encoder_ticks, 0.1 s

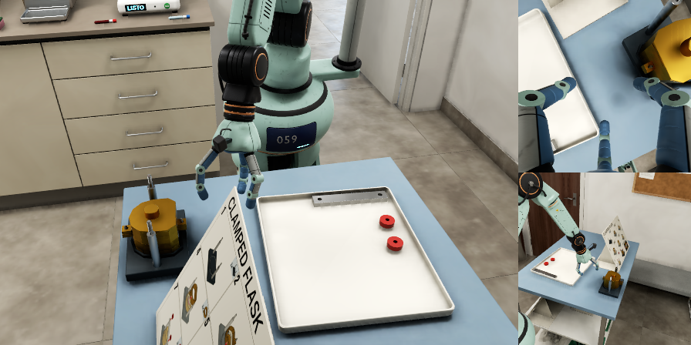R joints 27 18 122 14 10 111, 436 -229 108, 35 -19 -92, -83 -51 -22, 93, tips 0 -55 146, 47 27 147, -47 27 147. Torso joints 287. Base. Camera 1155 -324 693, -79 17 -59, 21 98 -1
2353,2258,3436,2211,2162,3310,93,0,-55,146,47,27,147,-47,27,147,287,0,0,2048

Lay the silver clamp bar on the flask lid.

2280,2255,3470,2186,2157,3386,93,0,-54,146,47,27,146,-47,27,147,287,0,0,2048
